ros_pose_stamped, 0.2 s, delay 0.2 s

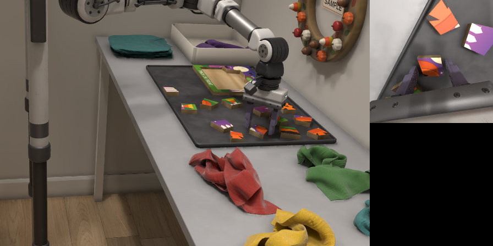R 715 -208 29, 0 -1 -100, -74 68 0, 59. Base. Camera 53 -1532 663, 29 87 -41, 96 -27 11
pose: {position: {x: 0.7146, y: -0.2080, z: 0.0285}, orientation: {x: 0.401, y: -0.916, z: 0.003, w: 0.001}}
gripper: {position: 0.0585}
base: {forward: 0.0000, left: 0.0000, turn_left: 0.000}

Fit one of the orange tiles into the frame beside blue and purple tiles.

pose: {position: {x: 0.7146, y: -0.2080, z: 0.0304}, orientation: {x: 0.401, y: -0.916, z: 0.003, w: 0.001}}
gripper: {position: 0.0375}
base: {forward: 0.0001, left: 0.0000, turn_left: 0.000}
